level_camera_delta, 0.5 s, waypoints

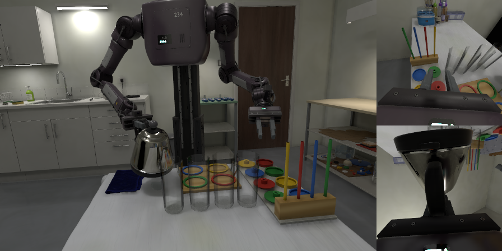R -155 165 766, 50 -3 -86, 86 0 50, 18. L 257 208 732, -17 55 -82, -98 0 21, 30. Base. Camera 395, -1 22 98, 100 4 0

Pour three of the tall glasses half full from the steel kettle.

R505482492512500507483 L500500500 B500500500
